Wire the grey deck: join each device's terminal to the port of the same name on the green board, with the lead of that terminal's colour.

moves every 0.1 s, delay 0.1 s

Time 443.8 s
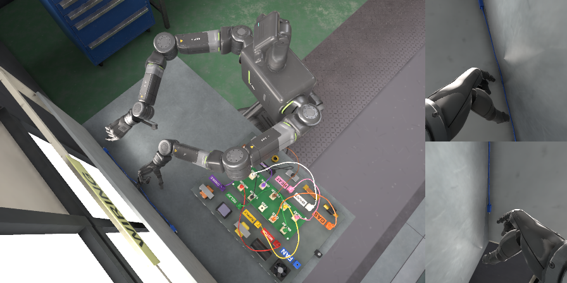C571 R385781359429562534456500410061t515495624i515598625m506544575r490540566l479539560e453731439 L431788294498562421599493492061t515505624i515401625m506456574r490460566l479461559e526725305

L499512502
L501506501
hold
hold
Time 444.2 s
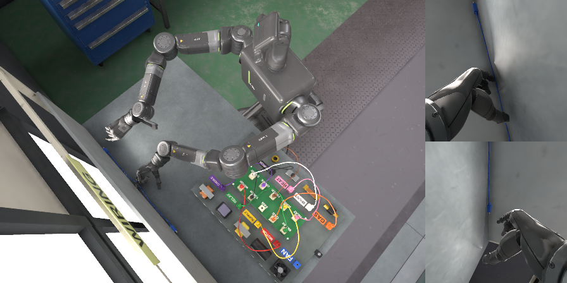C571 R385781359429562534456500410061t515495624i515598625m506544575r490540566l479539560e453731439 L429793294496562421599494490061t515505624i515401625m506456574r490460566l479461559e524729307

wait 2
L503500502
L504500504
L509500509i501501501
L514500515
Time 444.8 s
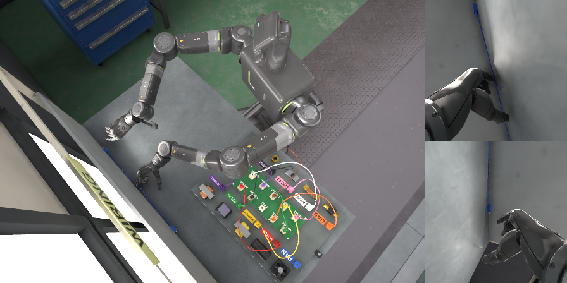C571 R385781359429562534456500410061t515495624i515598625m506544575r490540566l479539560e453731439 L429793295496562421599494490062t515505624i514401625m506456574r490460566l479461559e525729307

L518499520i501502501e506504491
L521499522
L523500523
L524499524i501502500
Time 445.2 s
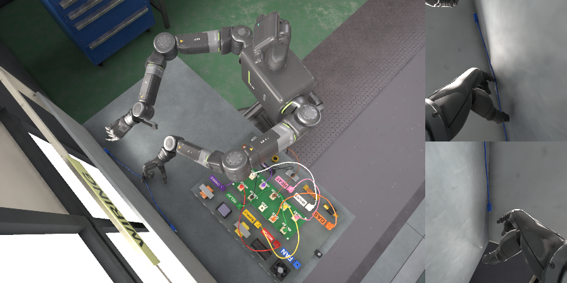C571 R385782359429562534456500410061t515495624i515598625m506544575r490540566l479539560e453732439 L436793301496562422599494490062t515505624i514401626m506456574r490460566l479461559e527729303

L524500524
L523500524
L523500524i501500500e500496501
L523500524e500497501
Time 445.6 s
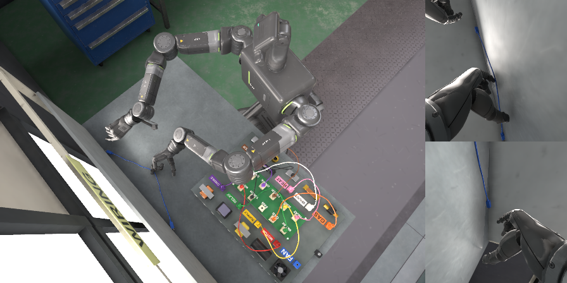C571 R385781359429562534456500410061t515495624i515598625m506544575r490540566l479539560e453731439 L446793310495562421599494490061t515505624i515402625m506456574r490460566l479461559e528728301

L523499524e500499500
L523500523i501500500e499502501
L523500523e498501502
L523500524e498501503
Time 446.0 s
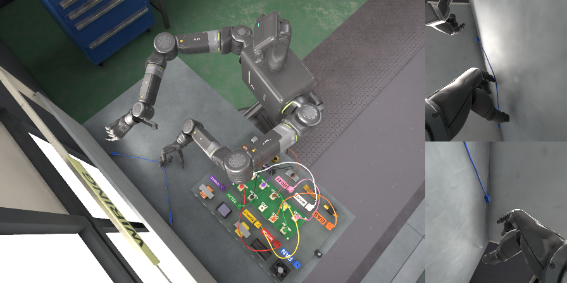C571 R385781359429562534456500410061t515495624i515598625m506544575r490540566l479539560e453731439 L455793319495562421599494490061t515505624i515402625m506456574r490460566l479461559e528726301

L523500524e497502504
L523499524
L521500522
L518500520
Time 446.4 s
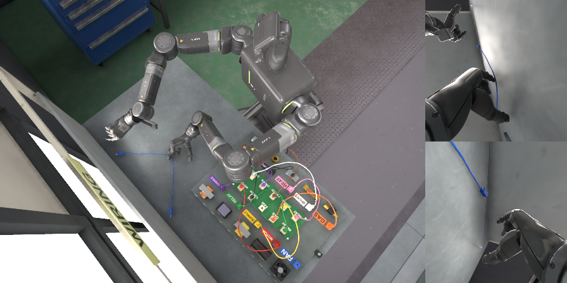C571 R385781359429562534456500410061t515495624i515598625m506544575r490540566l479539560e453731439 L465793329495562421599494490061t515505624i515401625m506456574r490460566l479461559e527726303

L513500514
L508500509
hold
Li501501501
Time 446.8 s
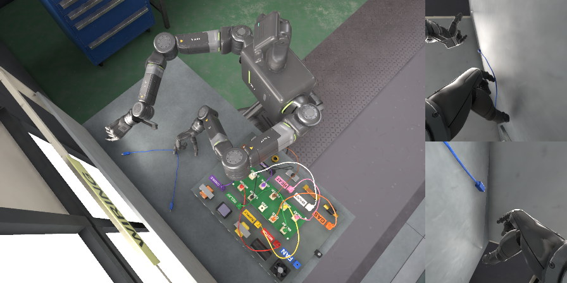C571 R385781359429562534456500410061t515495624i515598625m506544575r490540566l479539560e453731439 L470793334496562421599494490061t515505624i515401625m506456574r490460566l479461559e526727305

hold
hold
hold
R501499501t500504500i499497500 L500495501t500495501i500502500
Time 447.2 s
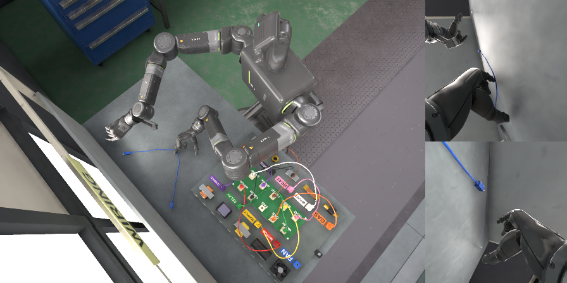C571 R385781359429562534456500410061t515495624i515598625m506544575r490540566l479539560e453731439 L470793334496562421599494490061t515505624i515402626m506456574r490460566l479461559e526728305

R502498500500499500500t500509500i499492500 L500488499t500489501i500507500
R507496495500495500500t500513500i500489500 L498476490500501501500t501486500i500510499e509483489
R512496489500489500500t500512500i500489500 L496469477500501502500i500509500e517477481
R516497483500485500500t500512500i500489500 L493471461500501503500t500490500i500510500
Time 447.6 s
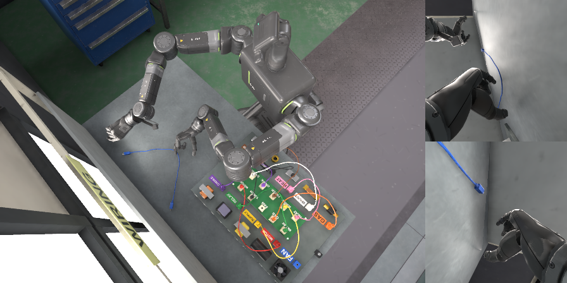C571 R387781357428562531461500408046t515505624i515589626m506544575r490540566l479539560e453731439 L470787331495562422599495489045t515494625i515411626m506456574r490460566l479461559e527724303

R517497480500483500500t500512500i500489500 L491480449500502504500t500489500i500512500
R518499479500482500500t500511500i500489500 L489491442500502503500t500489500
R518500479500482500500t500509500i500488500e500497495 L488496439500502502500t500491500i500511500e534498471
R517501480500483500500t500508500i500494500 L488500440500503501500t500492500i500505500e531499476
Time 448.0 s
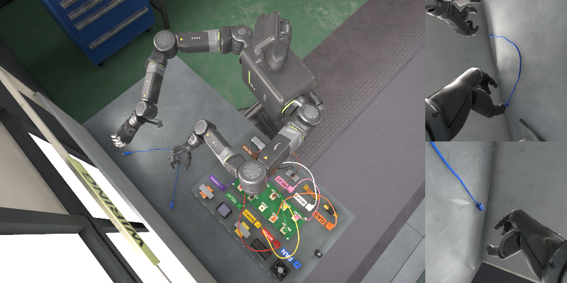C571 R393780347422561513484500401026t515519624i515575626m506544574r490540566l479539560e453730440 L465780310491562422599499487027t515482624i515423626m506456574r490460566l479461559e539718291

R517502481500483500500t500502500i500495500 L489502441t500499500i500506500e529502479
R516505482499484500500t500503500 L490506443499502501500t500497500i500505500e524507483
R515510483499485499500t500502499i500494499m500500499 L490510446499502501500t500499499i500504499e519509487
R511516486500488499500t500501500i500498500m501500500 L492515457500502500500t500493499i500507499m500500498r500500498l500500499e510514492
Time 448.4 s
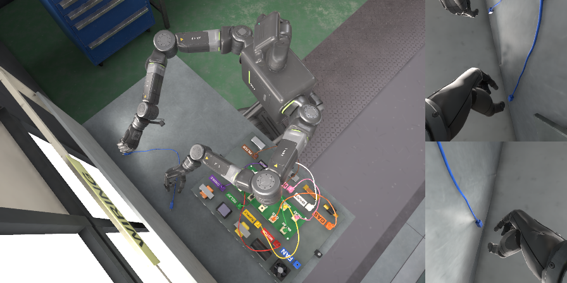C571 R400781338421561494507500400018t515524624i515570626m506544574r490540566l479539560e453729440 L460782285487561422599500484019t515477624i515430626m506456574r490460566l479461559e550718282

R508517491500492500500t500501500 L494516471t499500500i500501500m500501500r500500499l500500501e506514495
R505516497 L497514487500501500500t500497499i500505499m500500499l500500499e501513498
R502509500 L499508497t500501500i500498500m500500501r500500501l500500501e499508500
Rm499500500
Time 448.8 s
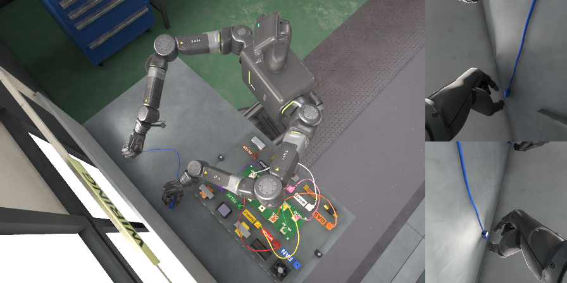C571 R402788334422561487517500401016t515525624i515568626m507543574r490540566l479539560e453732438 L457788274486561422598499482013t515474624i515435625m507457573r490460565l479461559e553722280

Lt500501501
R501500502 Lt500501501
R501500502
R501501502t500502500i500496500 L500500501t500497500i499501500
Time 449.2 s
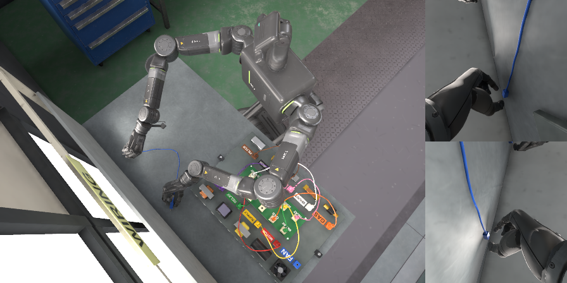C571 R402789334422561487517500401015t515525624i515568626m506543574r490540566l479539560e453733437 L457789275486561422598500482015t515475624i516432625m507456574r490460566l479461560e553723280

R501505502500499500500t500505500i500494500 L500505501t500494500i499503500
R501511502i500493500 L501511502i500503500
R501513502t500504500i500493499 L501512502500500501500t500495500i500504500
R501510501t500504500i501493500 L501509502t500496500i500504500
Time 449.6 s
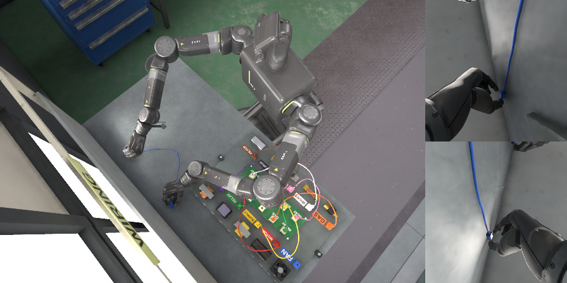C571 R402792334422561487518501402008t515530624i515562626m506543574r490540566l479539560e453734437 L457792275486561422598500482009t515470624i515435625m507456574r490460566l479461560e553725280

R501504501499500500500t500504500i501494500 L500504501t500496500i500504500
R501501502t500504500i501495500 Lt500496500i500504500
Rt500502499 Lt500495500i500504500
Rt501509497i502490496m500500498r500500498l500500498 Lt500495500i500504500
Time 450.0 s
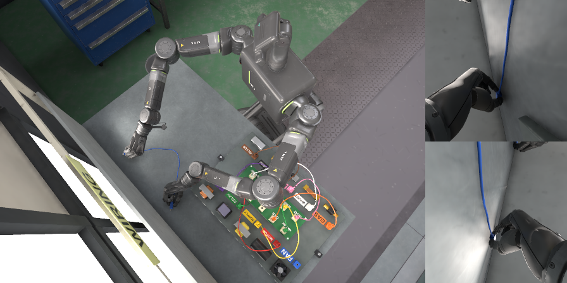C571 R402793334422561486518500402003t515532625i516557626m506543574r490540566l479539560e454737437 L457794274486561422598500482003t515465625i515439625m507456574r490460566l479461560e553727280

Rt502515495i503484493m501500497r500500497 Lt501497499
Rt502517494i503482492l501500497 Lt502491497i502509497m500500498r500500498l500500498
R501500502m500500497r500500497l501501497 L501499501t502485494i503514494m500500497r500500497l501500497
R501500502m500500497r500500497 L501498501t501491497i502509497m500500497
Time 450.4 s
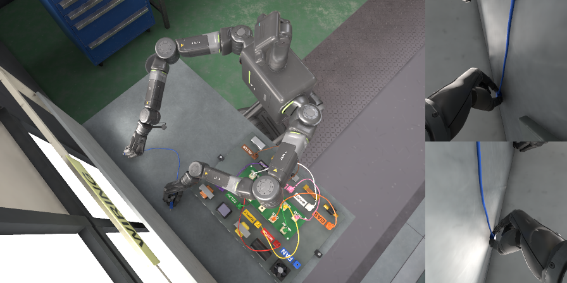C571 R402793334422561486518500402001t515534624i517556626m507543571r490540563l479539557e454737437 L457793275486561422598501482001t515464624i516440626m507456573r490460565l478461559e553727280

Rm500500497l501500498 Lt501491496i501510496m500500497r500500497l501499497
Rm500500497r500500497l500500498 Lt501493497i501509497m500500497r500500497
Lt501494498i501507498m500500497l500500498
Rm500500497r500501497l500500498 Lm500500497r500500497l500500498
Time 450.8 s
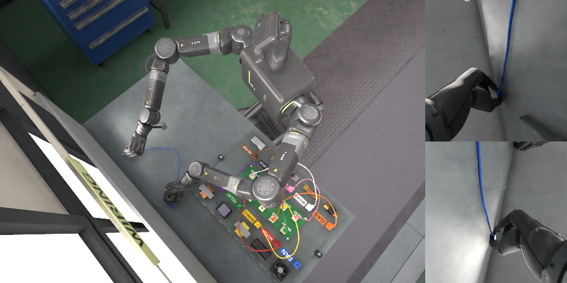C571 R402793334422561486518500402001t515534624i517556626m506544568r490540560l479540554e454737437 L457793275486561422598500482001t515464624i516441625m507456569r490460561l479460555e553726280

R501499501 L500498502m500500497l500500498
R501494501m500500497r500501498l500501498 L500493502m500500497r500499497l500499498
R501486501 L500485502
R501468502 L501468501m500499498l500499499e504481499
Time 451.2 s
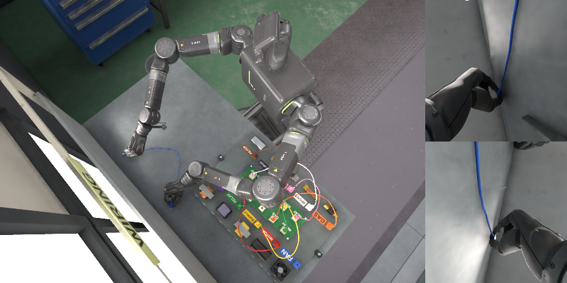C571 R402792334422562486518500402001t515534624i517556625m506544565r490541557l479540552e454736437 L457792275486561422598500482001t515464624i516440625m507456566r490460558l479460553e553726280

R502451501t502510497i501488495m500501499r499501499l500501499 L501451500e508471499
R505437500500500498500t502509498i501489496m500501499 L504437499502498499500t501492498r500499499l500499499e513465499
R512433497501500495500t502506499i501492498m500501499 L509433497505495499500t501493498m500500499e515465500
R523435493502499491500t501508498i501491497r500501500 L518435494509492499500r500499499e520466499
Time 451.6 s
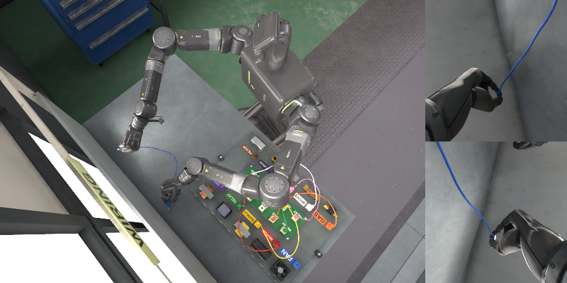C571 R403772334423563486518500402003t516533624i516556625m506545563r490542556l478541551e453723439 L458772274487563423599500484001t515464624i516440625m507455564r490459557l478459552e557715279

R533441489503499488500t501508498i501492497 L526440490512488499500r499499499
R543447486503499484500i501491497 L534447486516484499500
R551459483504500480500i501492498 L541458484520481500500t501492497i501508497
R554468481504500479500 L544467481522479502500t501490497i501510497r500499499
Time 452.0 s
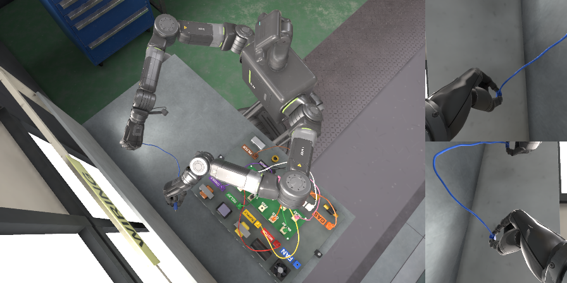C571 R418749328436576488519500402003t516532624i516556626m506545563r490543556l478541551e457705436 L470749269501577436600500502001t515464624i516440625m507455564r490458556l478458552e567702278

R557476480505499478500i501492497m500500501 L547475480522479503500t501488496i501512496m500500499e538499492
R558485481505499477500e510496467 L549485479522478505500t502487496i502513496l500500499e539504492
R557492481505499477500e510499466 L549492480522478506500t502485495i502515495e542510492
R553496482504499479500e510503468 L545495481520480507500t502484494
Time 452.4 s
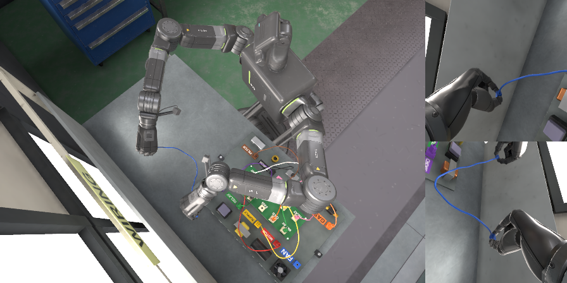C571 R442741319463593493520501402003t516533624i516556626m506545564r490543556l478541551e461700426 L490741261511593465595501532001t515464624i516441625m507455563r490457556l478458551e583701274

R546499484504499482500e509507469 L540498484517483507500t502487496i502513495
R531500490503500488500i502491497e507507477 L528499490511488506500t501492498i501508497
R517498496501500493500i501492498e505504484 L515498496505493503500t501494499i501506498
R507501501e503503490 L506500500502497501500t501493498
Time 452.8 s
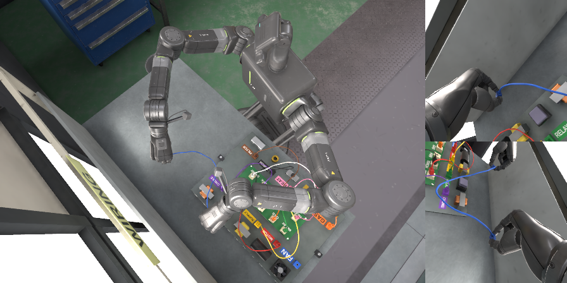C571 R459741313484599497521501402003t516533624i516556626m506545564r490543556l478541551e464700417 L504741256507599488586500551001t515464624i516441625m507455563r490457556l478458551e599706272

Ri501492497 Lm500500501r500500501l501500501
hold
hold
hold
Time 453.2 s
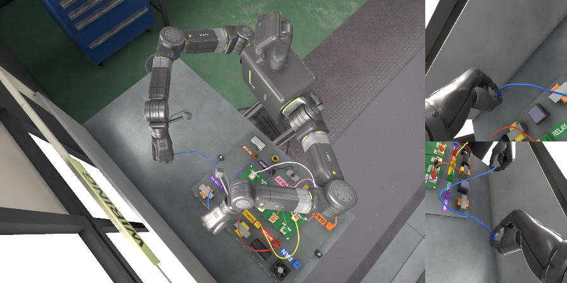C571 R460741313486599497521500402003t516533624i516556626m506545564r490543556l478541551e464700416 L505741255507599489585500552001t515464624i516440625m507455563r490457557l478458551e600706272

hold
hold
L500499502
hold
B498503500
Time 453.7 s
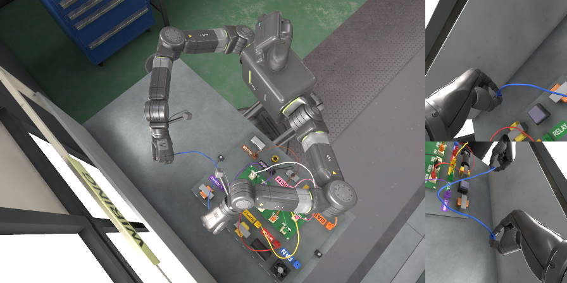C571 R460741313486599497521500402003t516533624i516556626m506545564r490543556l478541551e464700416 L505741255507599489585500552001t515464624i516440625m507455563r490457557l478458552e600707272

B494513500
B487526500
B481539500
B476549500
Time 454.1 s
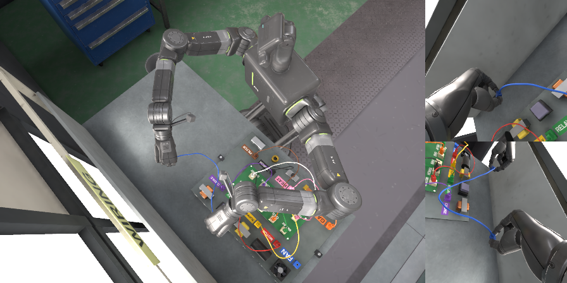C571 R465741309486599497521500402003t516533624i516556626m506545564r490543556l478541551e469700413 L510741252507599488585500552001t515464624i516440625m507455563r490457557l478458552e605707269

B474554500
B474553500
B476548500
B480539501
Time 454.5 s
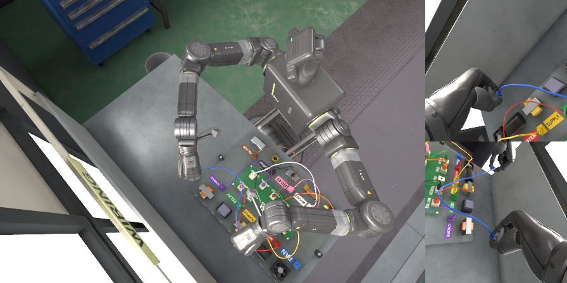C571 R486741296486599497521500402003t516533624i516556626m506545564r490543556l478541551e489700401 L531741238507599489585500552001t515464624i516440625m507455563r490457557l478458552e625707257

B486527501
B493513501
hold
hold
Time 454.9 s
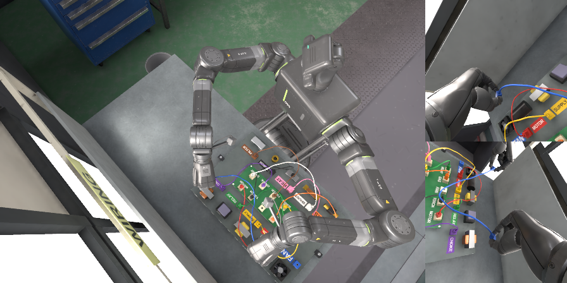C571 R497740290485599497521501402003t516533624i516556626m506545564r490543556l478541551e501700393 L542741232506599489585500553001t515464624i516440625m507455563r490457557l478458552e638707250

hold
hold
hold
hold
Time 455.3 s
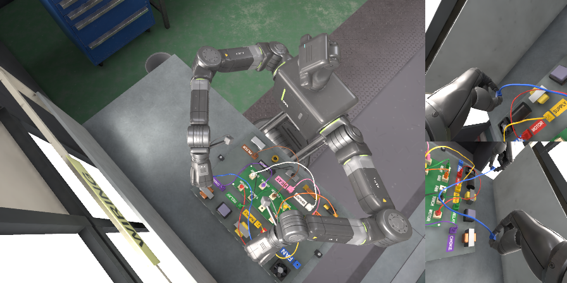C571 R496741290486599497521500402003t516533624i516556626m506545564r490543556l478541551e500700393 L540741233507599489585500553001t515464624i516440625m507455563r490457557l478458552e637707250

hold
hold
hold
Rt500508498
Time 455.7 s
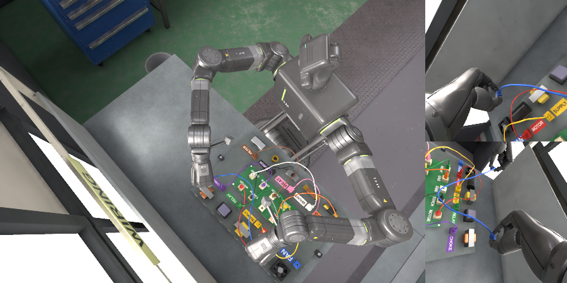C571 R496741290486599497521500402003t516533624i516556626m506545564r490543556l478541551e500700393 L540741233507599489585500552001t515464624i516440625m507455563r490457557l478458552e637707250

R503500502 L502499501
R506500500500500498500 L505499500502498501500
R514500497501500495500 L513499497504495503500
R528500491503499489500 L526500491509489507500
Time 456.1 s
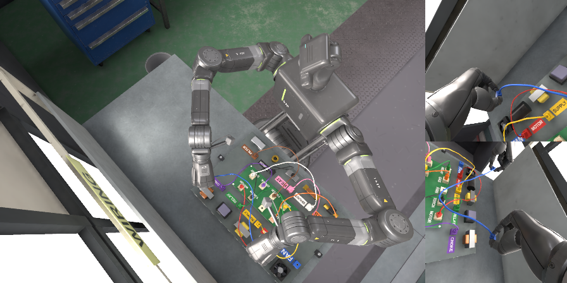C571 R497741290487599497521500402003t515532624i516556625m506545564r490543556l478541551e500700393 L541741233506599491584500554001t515464624i516440625m507455563r490457557l478458552e638707250

R541501486504499484500 L537502486512485511500
R549504483505499481500 L545504483514482514500
R551507483505499480500e513517468 L547506483514481515500
R552511483505499479500e514521467 L549510483514481517500
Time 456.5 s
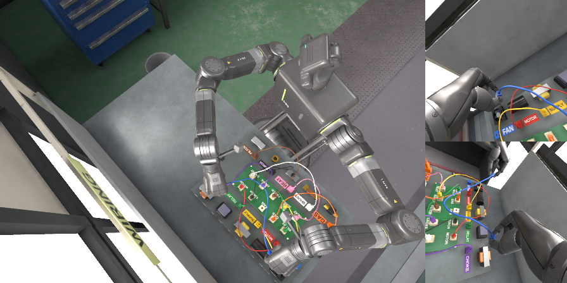C571 R514742283510599503523501403003t515532624i516556625m506545564r490543556l478541551e503703385 L556742227490599507570501571001t515464624i516440625m507455563r490457557l478458552e652716251

R552514483505499479500e515524468 L548514484513481518500
R552519482505500478500e516529467 L549519485512481518500
R551524482504500479500 L548525485511481518500
R549531484504500481500 L546533486509482518500e539536533
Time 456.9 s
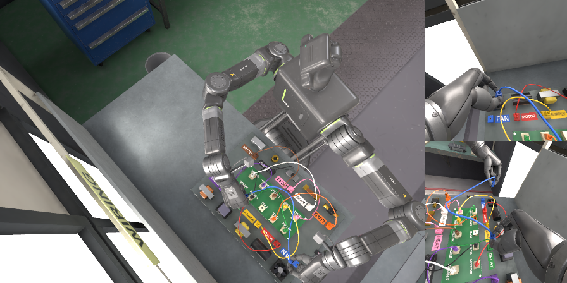C571 R536748275539591510524501403003t515532624i516556625m506545564r490543556l478541551e508711373 L574748220462591519548502588001t515464624i516440625m507455563r490457557l478458552e673731259

R545539486503500483500 L541541488507484516500e531533532
R535545489502500488500 L531548491504489512500e522525527
R523549494501500493500 L521551494503493507500
R511542499500500497500 L510545498501496503500t502493498i501507498
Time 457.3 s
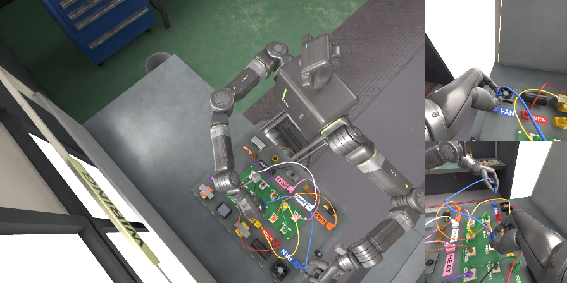C571 R554764269558581514524500403003t515532624i516556625m506545564r490543556l478541551e514726364 L589766214441579517530501596001t515464624i516440625m507455563r490457557l478458552e688745273

R503532502 L504534501t502491497i501509497
R500519502 L501520502i501508497m500500499r500500499l500500499
R500509502 L501509502t501493498i501506498
hold
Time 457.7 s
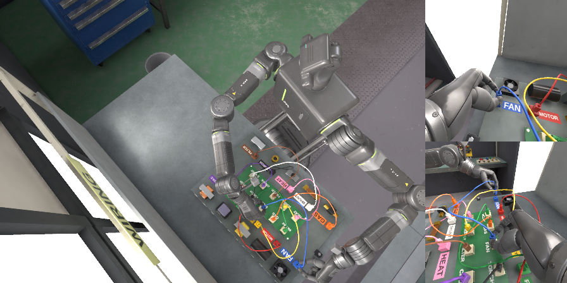C571 R555776268559580514524499403003t515532624i516556625m506545564r490543556l478541551e515735363 L590778214440578516527501596001t515464624i516440625m507455563r490457556l478458551e691747277

L500500501t501494498i501507498m500500501
Lr500500501l500500501
hold
hold
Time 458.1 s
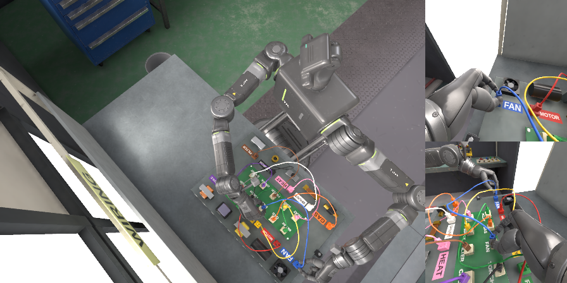C571 R555777268559580514524499403003t515532624i516556625m506545564r490543556l478541551e515736363 L590778213440578516527501596001t515464624i516440625m507455563r490457556l478458551e691746277

hold
hold
hold
hold
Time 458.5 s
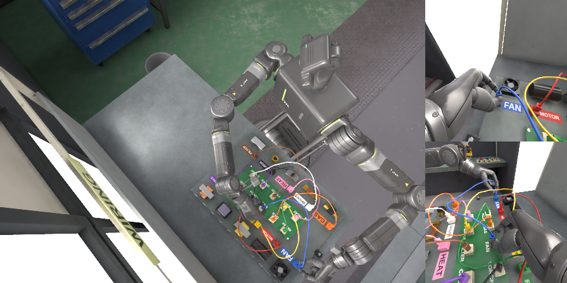C571 R555776268559580514524499403003t515532624i516556625m506545564r490543556l478541551e515736363 L590778213440578516527501596001t515464624i516440625m507455564r490457557l478458552e691746277

hold
hold
R501502502502500500500 L500502502500500499500
R501504501504501501500 L500505502499500498500
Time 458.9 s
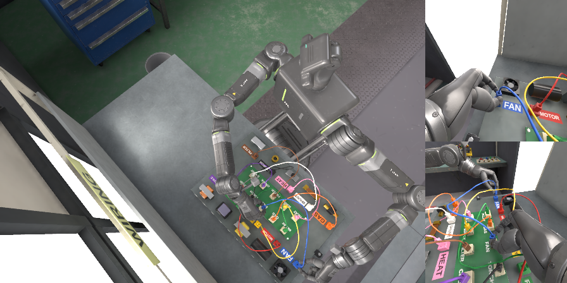C571 R555776268559580514524499403003t515532624i516556625m506545564r490543556l478541551e515736363 L590778213440578516527501596001t515464624i516440625m507455564r490457557l478458552e691746277

R501505501504501501500 L500506502499499498500e495500494
R501505502503503501500 L500505502499497499500
R500505503501509500500e494498505 L501505502500492499500
R500505504500515500500e486497513 L501505503500486499500
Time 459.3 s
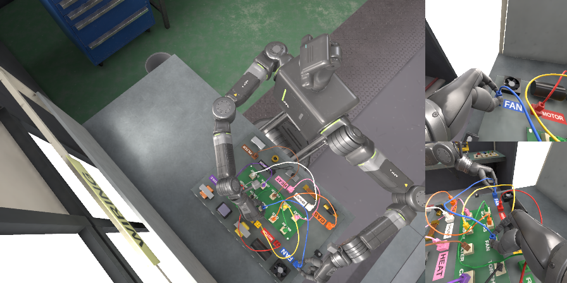C571 R555779268559579516521505402003t515532624i516556625m506545564r490543556l478541551e516736362 L590781213441580514524501597001t516464624i516440625m507455564r490457557l478458552e691747277

R499505504500518501500t501509497e485500514 L501505504500483500500t500493498l501500500
R500505503500518501500t501511497i501491497m500500499e488501512 L500504503500482500500t499491497i501509497r500500499
R501503503500517500500t502513496i502489496e490494510 L501502502500483500500t500489497i502511497m500500499l501500499
R502501504500513500500t501510497 L501502503500486500500t499488496i502513496l500500499
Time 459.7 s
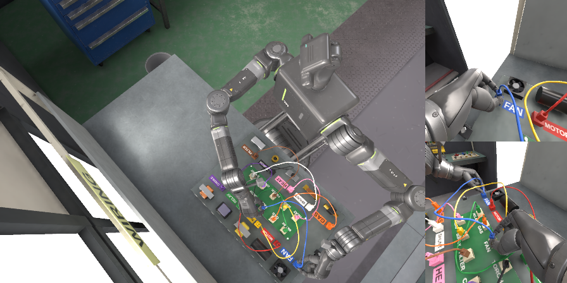C571 R555780268561580502497505400003t516533624i516556625m506545563r490543556l478541551e510733368 L590782214440580500501501600001t516464624i516440625m507455564r490457557l478458552e691749277

R502502504500502500500t500512497i502487496 L501502503500497500500t500486496i503514495
R501502502500491500500t500513496i502486495 L500502502501509500500t500485495i503516494
R500502501500484500500t501515495i503484494r500501499 L500502500501516499500
R500502500500482500500t501518494i503482493 L499502499500518499500
